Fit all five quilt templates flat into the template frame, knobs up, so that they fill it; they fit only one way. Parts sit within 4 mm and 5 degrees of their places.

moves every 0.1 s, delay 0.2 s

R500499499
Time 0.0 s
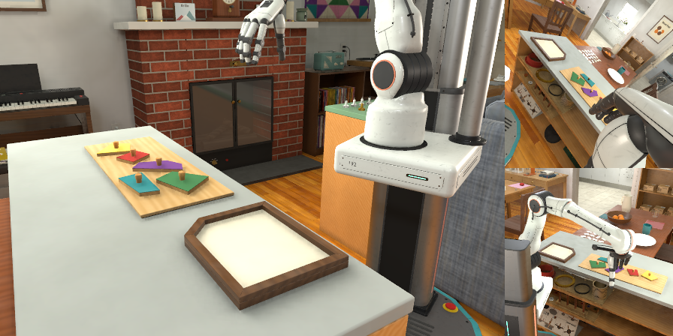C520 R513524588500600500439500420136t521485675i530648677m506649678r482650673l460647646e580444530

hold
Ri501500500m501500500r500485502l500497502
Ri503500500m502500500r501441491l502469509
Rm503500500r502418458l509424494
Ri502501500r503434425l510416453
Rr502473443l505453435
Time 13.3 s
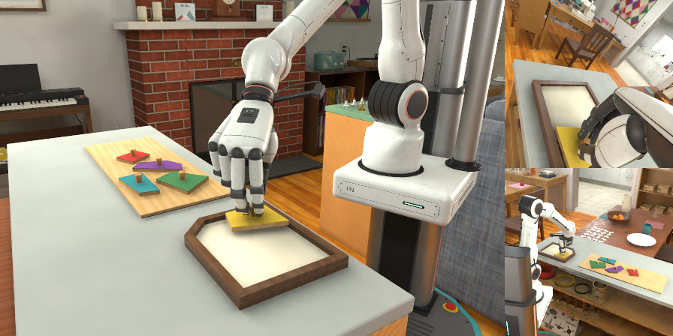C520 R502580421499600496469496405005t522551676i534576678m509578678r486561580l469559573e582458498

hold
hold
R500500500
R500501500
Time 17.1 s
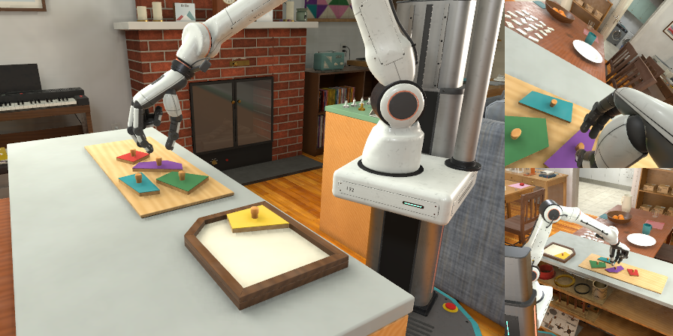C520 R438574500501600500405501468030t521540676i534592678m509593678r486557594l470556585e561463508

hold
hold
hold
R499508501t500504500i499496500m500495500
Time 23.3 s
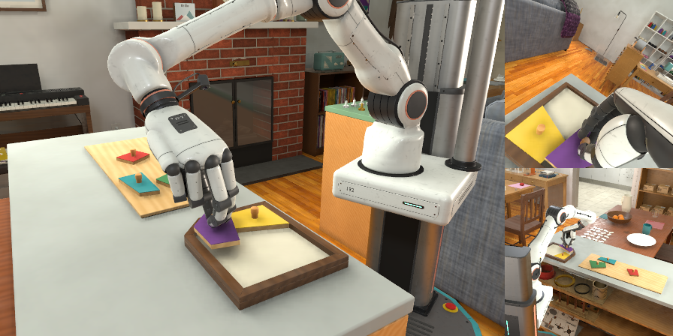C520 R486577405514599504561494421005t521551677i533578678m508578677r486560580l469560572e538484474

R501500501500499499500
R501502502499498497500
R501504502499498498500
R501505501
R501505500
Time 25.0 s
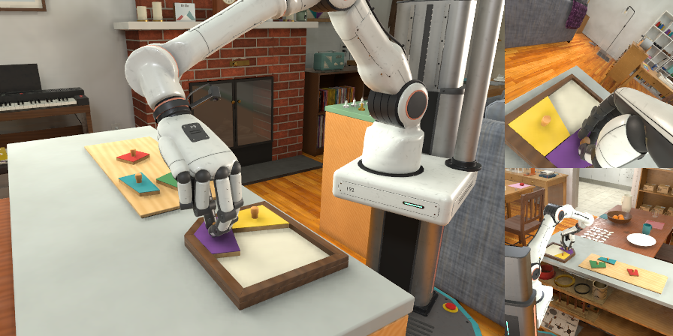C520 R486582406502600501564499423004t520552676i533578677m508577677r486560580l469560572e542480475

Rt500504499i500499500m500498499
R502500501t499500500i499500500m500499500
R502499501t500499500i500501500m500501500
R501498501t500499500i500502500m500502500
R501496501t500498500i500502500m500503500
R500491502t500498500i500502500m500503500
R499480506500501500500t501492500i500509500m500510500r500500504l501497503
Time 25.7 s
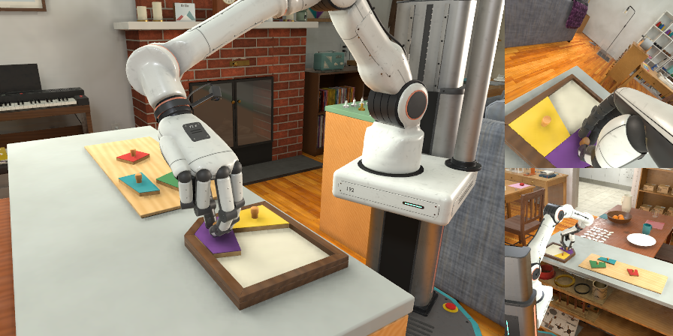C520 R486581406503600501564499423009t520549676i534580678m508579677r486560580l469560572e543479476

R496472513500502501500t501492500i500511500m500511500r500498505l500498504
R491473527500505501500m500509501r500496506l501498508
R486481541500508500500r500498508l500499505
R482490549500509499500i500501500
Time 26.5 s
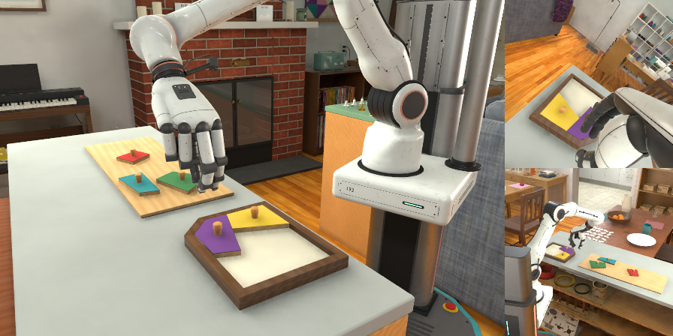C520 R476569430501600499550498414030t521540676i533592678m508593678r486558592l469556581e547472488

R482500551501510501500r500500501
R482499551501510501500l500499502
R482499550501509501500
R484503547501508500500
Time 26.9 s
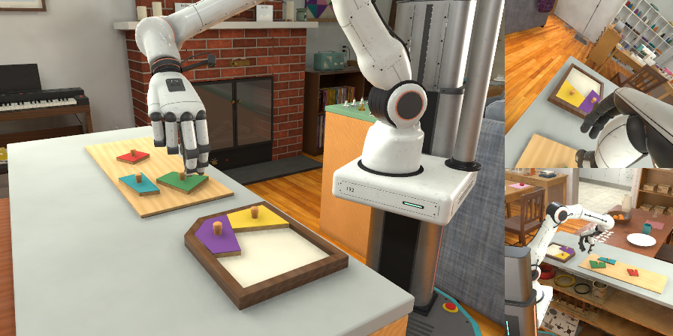C520 R467569452501600499537499407030t521540676i533592678m508593678r486557594l470556584e546471496

R486507540502507500500
R490510529502505501500
R494512518501503501500
R498509508
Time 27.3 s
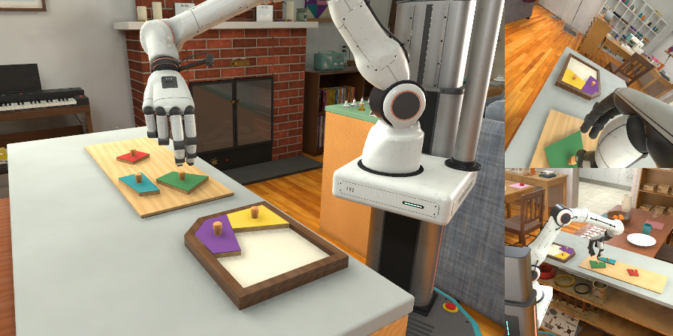C520 R460571471501600500526499403030t521540676i533592678m508593678r486557594l469555585e544472503

R500505502
hold
hold
hold
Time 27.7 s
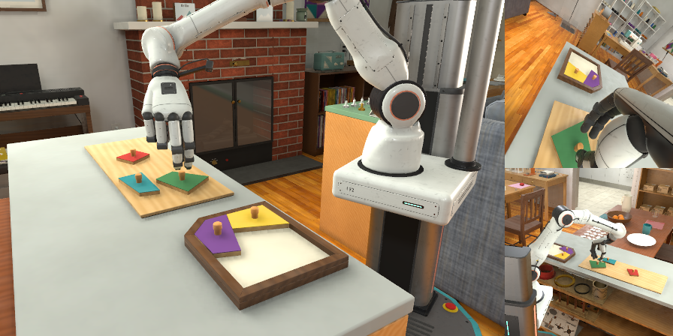C520 R459575474501600500524500403030t521540676i533592678m508593678r486557594l469555585e542474505

hold
R501499499500501500500
R500504500t501505500i500496500m500495500
R499513500
R500518501t500504500i500496500m500495500
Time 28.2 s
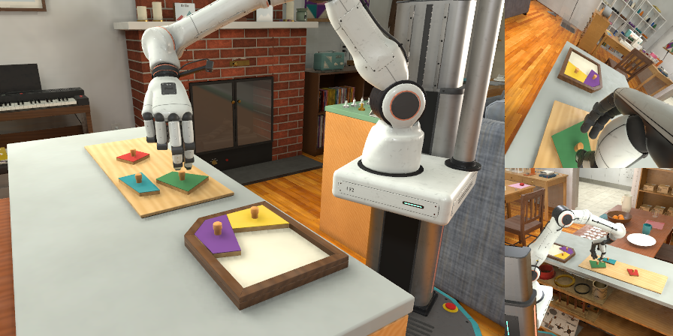C520 R459575474500600500524500403030t521540676i533592678m508593678r486557594l469555585e542474505

R501516500t500504500i500496500m500495500
R501509500i500496500m500495500
R501503500t500504500i500496500m500495500
Rt500504500i500495500m500495500
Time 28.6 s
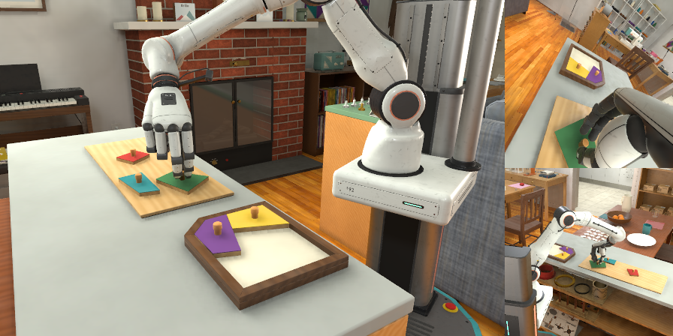C520 R458581474501600500524500403019t521546676i533587678m508586678r486557594l469555585e540475505

Rt500504500i500495500m500495500
Rt500499500i500495500m500494500
Ri500495500m500500499
Ri500495500
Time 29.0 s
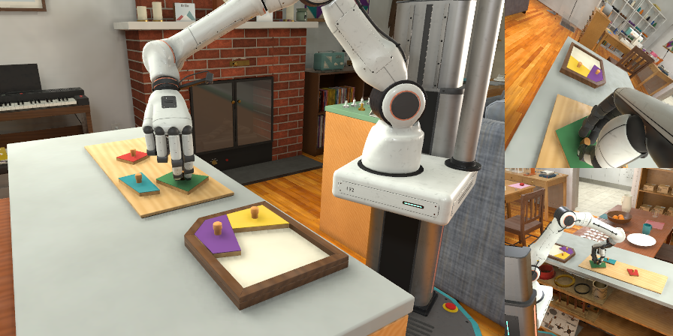C520 R458582474501600500524500403009t522550677i533581678m508580679r486557594l469555585e539476505

Rt500502500i500499500m500498499
Rt500507499i499499499m500495499r500500498l501500499
R501498500r500500496l501501496
R501495500t500506498r500500496
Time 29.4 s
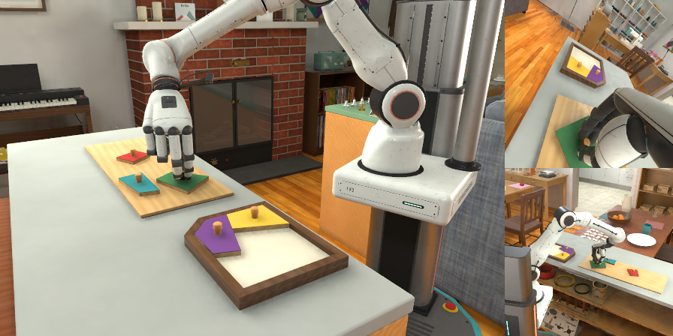C520 R458582474501600500524500403008t522548677i534576678m509579678r486557594l469555585e539476505

R501486498501501500500t500507498i500498499m500496498r500500496l501501496
R503474495501503500500i500497499m500495498r500500496l501501497
R508469485500510501500r500500496l500501497
R515473471501519501500r499501496l500501497
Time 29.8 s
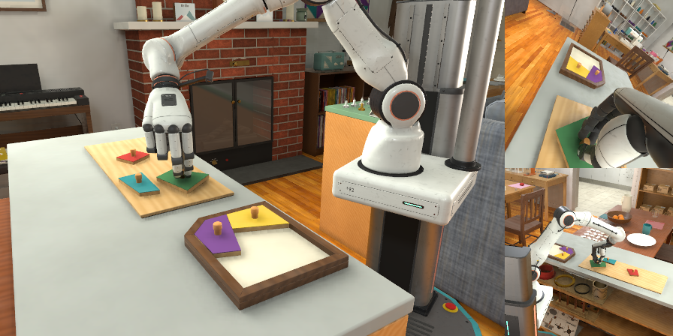C520 R458580474501600501523500403006t522550677i533577678m509578678r486557589l470556580e540475505

R520482460502526501500t500508498r499501496l500501497
R523491455502530501500i499497499m500494498r500501496l500501497
R524497455501531502500t501510497m500494497r500501497l500501497
R522499458501529503500r500501497l500501497
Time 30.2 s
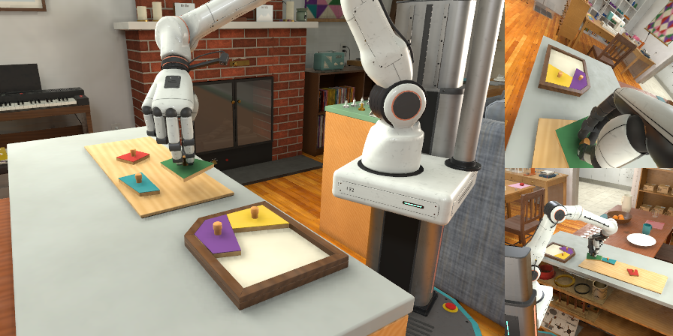C520 R463569463500600503497503400005t522550677i534577678m509578678r486558584l470558576e555466502

R521499460500527503500r499502498
R518499466500523503500t500509497
R516499470501520503500
R514499473501517502500
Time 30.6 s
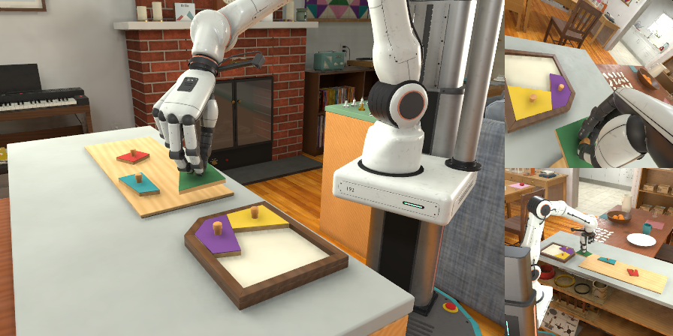C520 R473569445500600506454505411005t522551677i534577678m509578678r486559580l469559572e573459499

R512499477500515502500
R510499480500513502500m499494497r500501499
R510499481500512502500
R509499482500512502500
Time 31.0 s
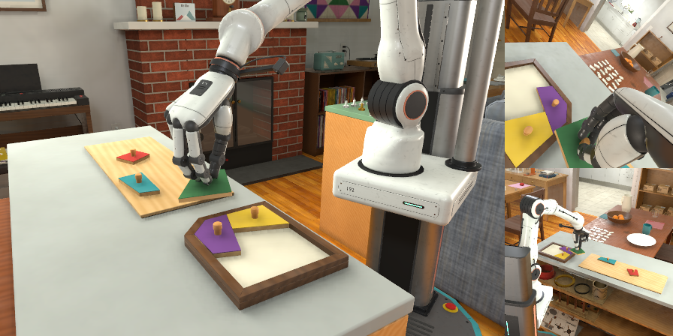C520 R479569433500600507432505427005t522550676i534577678m509577678r485560580l469559572e581458499

R510499482501512502500
R509499482501512501500
R510500480500513501500
R511500478500515502500
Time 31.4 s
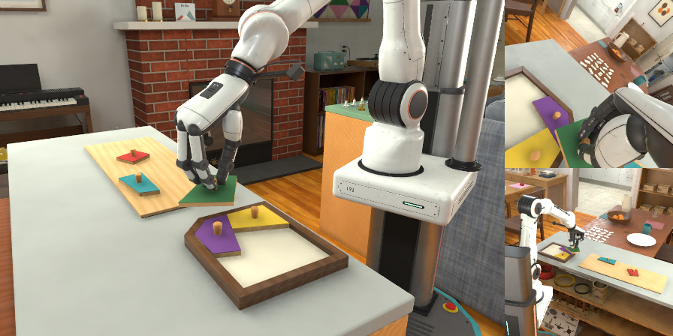C520 R483569425499600508419504441005t522551676i534577678m509577678r486561579l469559572e584458498

R512500475501517502500
R514499471501520502500
R516499466501523503500
R519500460502527503500
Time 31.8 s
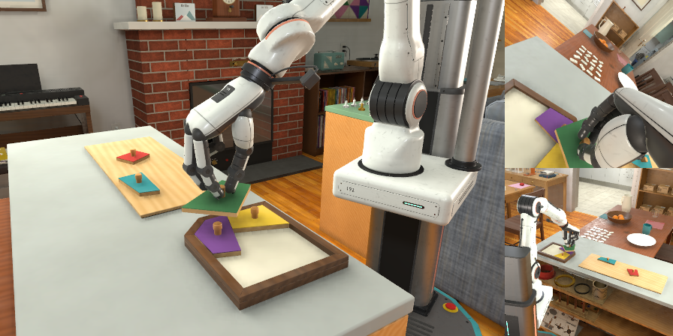C520 R488569416498600509408502461005t522551676i534577678m509577678r486561579l469559572e583458494

R521500456502529503500
R522501455502530503500
R521504459502528503500
R519509464502524503500
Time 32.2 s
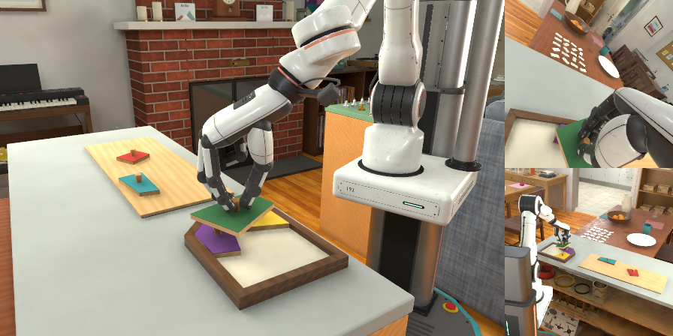C520 R496569399497599511400497499005t522551676i533577678m509577678r486561579l469559572e579462479

R514513473501518502500
R509516483500512500500
R505514492500507499500
R502509498t499509498m500493497
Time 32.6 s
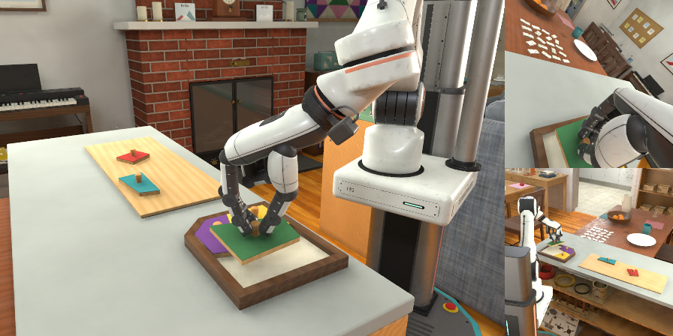C520 R504571384495599514407491535005t522551676i534577678m509577678r486561579l469559572e575472458

R501503501
R500501502
hold
hold
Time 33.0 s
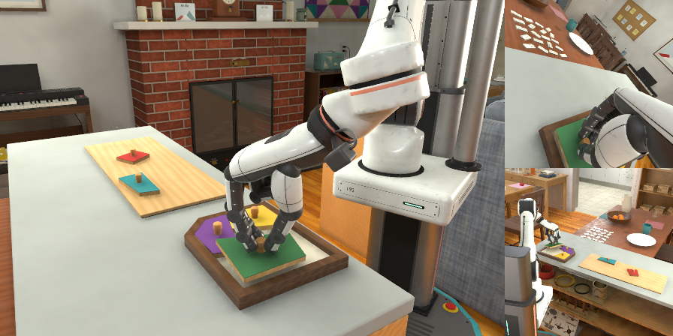C520 R505576381497599514409491540005t522550677i533577678m509577678r486561579l469559572e574476454

hold
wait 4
R499499503500498501500
R498499504501496501500
R499501503
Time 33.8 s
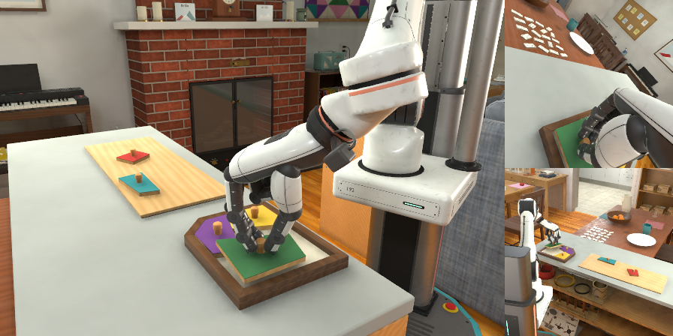C520 R505576381497599514409492540005t522550677i533577678m509577678r486561579l469559572e574476454

R500504502500499500500
R500506501
R500505500t498507497i500499499m499494497
R499503498t498506498i500499500
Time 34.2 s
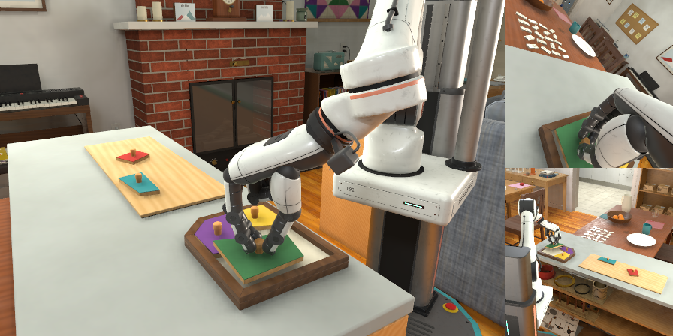C520 R505577382496599515407491537005t522550677i533577678m509577678r486561579l469559572e574475454

R499501496r500501500
R499501499498500500500m500495498l501500501
R500501502495499499500
R499502504493499499500
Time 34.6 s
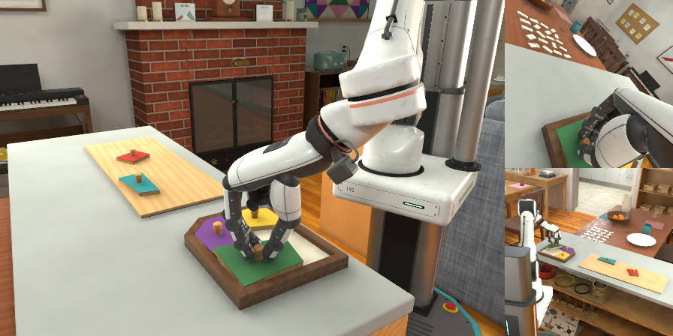C520 R504579381496599515407491537005t521550677i534577678m509577678r486561579l469559572e574476453

R499503504493500499500
R499503504493500499500
R500502505494500499500t500508498m500494497
R500501503496500499500t500509498i499498499
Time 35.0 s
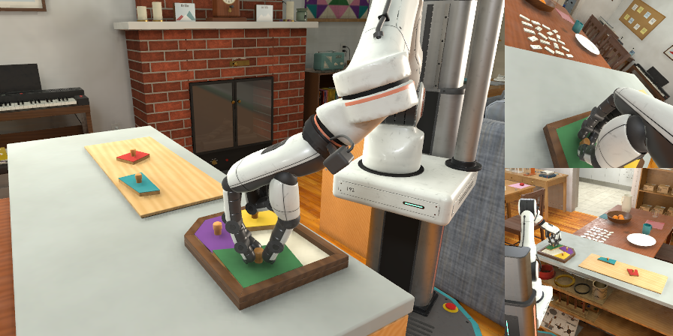C520 R504581382497600507407495537005t521550677i534577678m509577678r486561580l469559573e574474457

R500500502t500507498i499499499
Rt500506498i500499499m499495497
Rt500507498m499494497
Rt500505499m500496499
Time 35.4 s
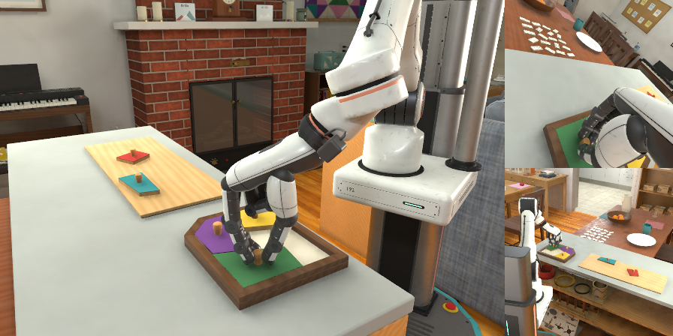C520 R504581382499600501407499537005t521550677i533577678m509577678r486561580l469559573e574472460

Rt500502500i499500500m500499500
R500498501t500499500i499501500m500501500
Rt500499500i500502500m500501500
R500497501t500498500i500502500m500502500
R500494501t500498500i500502500m500503500
R500490502t500495499i500507500m500508499r500499502l500499502
R496481506t500491500i500512500m500513500r500500505l500500504
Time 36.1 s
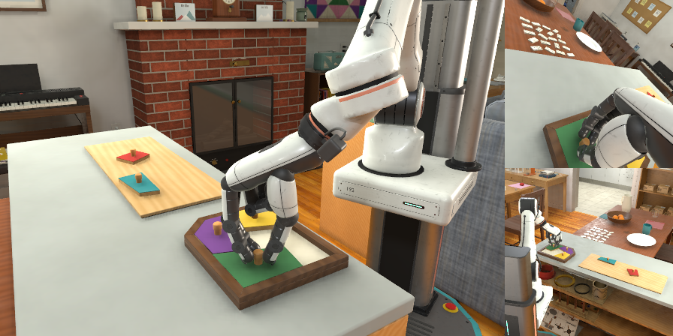C520 R504581382499600501407498537009t521548677i533579678m509579678r486561580l469559573e575471460

R490473513t500493500r500497508l500499505
R481475526500501500500t500498500r500499504l502496506
R472483538i500502500r500496506l501496505
R467491543500501500500r500498505l501498504
